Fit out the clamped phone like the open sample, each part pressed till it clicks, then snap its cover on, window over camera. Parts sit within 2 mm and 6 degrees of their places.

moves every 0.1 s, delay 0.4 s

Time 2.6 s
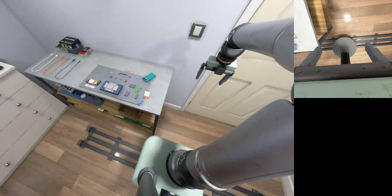C558 R584606345500600500594500466110e554520264

hold
B500503500
B500511500
B500522500
B499533500
B499542500
B500550500
B499557499
B499562499
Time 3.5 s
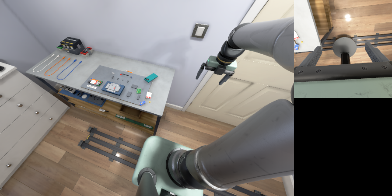C558 R584606345500600500594500466110e556520263

B500565500
B499566500
B498565500
B499562500
B500558500
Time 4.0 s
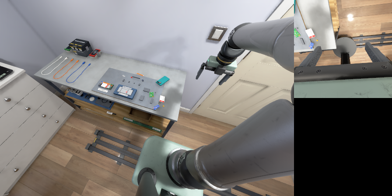C558 R584606345500600500594500466110e557520263

B499553499
B499546499
B500537500
B500526500
B499515500
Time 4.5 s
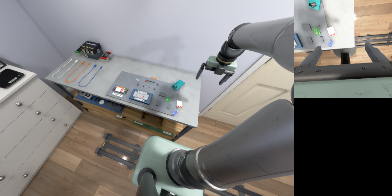C558 R584606345500600500594500466110e557520263

hold
hold
hold
hold
hold
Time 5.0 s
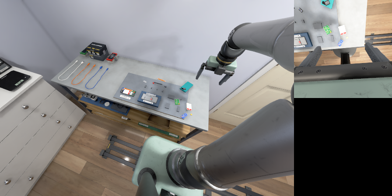C558 R584606345500600500594500466110e555520264

hold
R497506501500499500460
R494514502500498500460
R489524503500497500460
R485532504500496500471
R482539505500494500500
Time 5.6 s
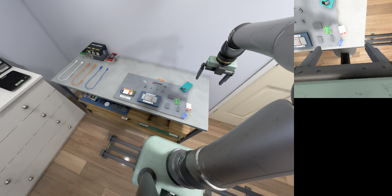C558 R584606345500600500594500466110e554520264

R480544506500493500500
R479545506500492500500
R479544506500491500500
R480544506501491500500
R479545506501492500500
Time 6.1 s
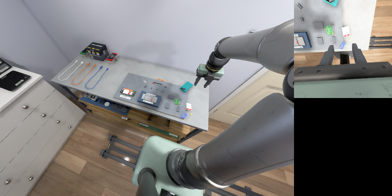C558 R576623347500600500597500474045e557522271

R480545505500492500500
R483545505500492500500
R487543504500493500500
R491538502500495500500
R496528501501497500500
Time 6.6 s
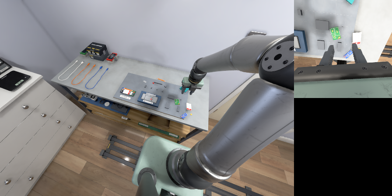C558 R566646350500600500599500488045e560526283

R499518500501498500500
R500509500
hold
hold
hold
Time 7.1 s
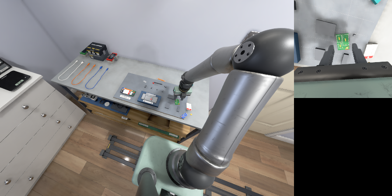C558 R560667352500600500600500499045e562535298

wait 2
R500505500
R500510499
R499511499
R499510500
R500507500
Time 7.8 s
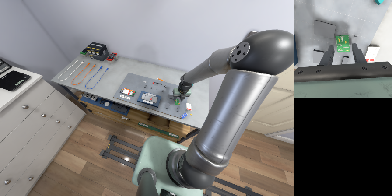C558 R560669352500600500600500500045e562536300

R501504500
R500502500
hold
hold
R500499500500500500460
